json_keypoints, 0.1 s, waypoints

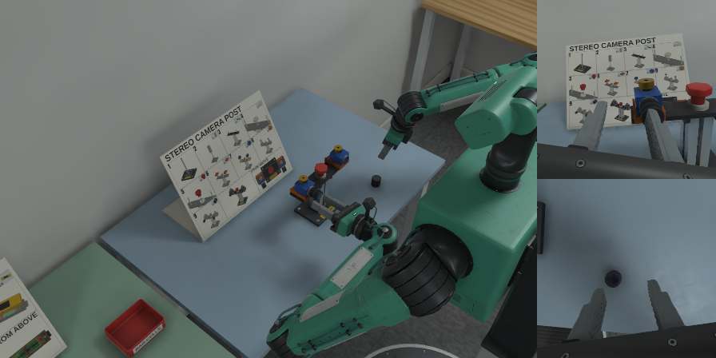R 492 -356 145, 27 2 -96, 27 -96 5, 48. L 481 -5 195, 100 0 -1, 0 -96 -28, 44. Base. Camera -154 943 1444, 46 -53 -71, -75 -66 0
{"right": {"points": [459.1, -359.1, 260.0, 482.7, -323.4, 142.8, 501.2, -388.7, 146.4]}, "left": {"points": [360.7, -5.5, 195.7, 480.8, -35.8, 186.1, 480.6, 25.9, 203.9]}, "base": [0.0, 0.0, 0.000]}

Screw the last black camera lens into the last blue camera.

{"right": {"points": [475.5, -344.3, 226.9, 481.1, -310.7, 106.9, 503.4, -374.9, 109.3]}, "left": {"points": [363.2, 35.9, 214.6, 483.3, 5.5, 205.4, 483.1, 67.5, 222.3]}}
